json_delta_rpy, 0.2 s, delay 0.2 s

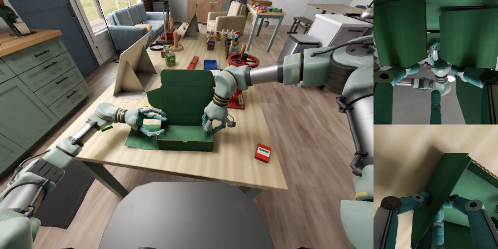R 503 -99 829, -9 18 -98, 7 98 17, 16, tips 0 -20 144, 9 11 143, -8 11 143. L 506 101 882, -7 -99 -13, 86 0 -51, 60, tips 0 38 147, 33 -19 147, -33 -19 146. Base. Head 0 47. Camera 104 1 1297, 68 0 -73, 0 -100 0

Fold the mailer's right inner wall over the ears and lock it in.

{"right": {"position": {"x": 0.2, "y": -0.1, "z": 0.1}, "rotation": {"roll": 0.9, "pitch": -0.3, "yaw": 0.2}, "grip": 0.00, "index": {"index_x": -1.2, "index_y": -0.8, "index_z": -0.7}, "middle": {"middle_x": 1.3, "middle_y": -0.7, "middle_z": -0.6}}, "left": {"grip": 0.52}}
